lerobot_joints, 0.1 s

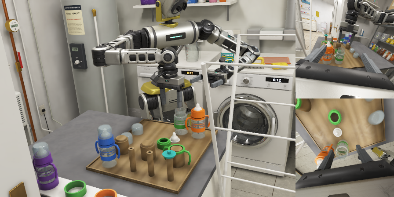R joints 89 51 -89 106 -92 89 117, 436 -217 161, 1 0 -100, -88 -47 -1, 69. L joints 40 50 -72 123 1 4 -129, 376 -17 195, 33 -94 -1, -94 -33 0, 110. Torso joints 473. Base. Camera 1519 -789 655, -86 37 -36, 42 91 -8
{"right_j1.pos": 88.6, "right_j2.pos": 51.3, "right_j3.pos": -89.5, "right_j4.pos": 106.4, "right_j5.pos": -91.6, "right_j6.pos": 89.1, "right_j7.pos": 117.2, "right_grip.pos": 63, "left_j1.pos": 40.0, "left_j2.pos": 50.5, "left_j3.pos": -72.3, "left_j4.pos": 122.5, "left_j5.pos": 1.2, "left_j6.pos": 3.6, "left_j7.pos": -129.1, "left_grip.pos": 100, "t1.pos": 472.8, "forward.pos": 0.0, "left.pos": 0.0, "turn_left.pos": 0.0}

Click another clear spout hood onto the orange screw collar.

{"right_j1.pos": 86.0, "right_j2.pos": 60.9, "right_j3.pos": -90.3, "right_j4.pos": 113.6, "right_j5.pos": -93.5, "right_j6.pos": 87.2, "right_j7.pos": 91.4, "right_grip.pos": 63, "left_j1.pos": 39.9, "left_j2.pos": 50.5, "left_j3.pos": -72.3, "left_j4.pos": 122.5, "left_j5.pos": 1.2, "left_j6.pos": 3.6, "left_j7.pos": -129.1, "left_grip.pos": 100, "t1.pos": 472.8, "forward.pos": 0.0, "left.pos": 0.0, "turn_left.pos": 0.0}
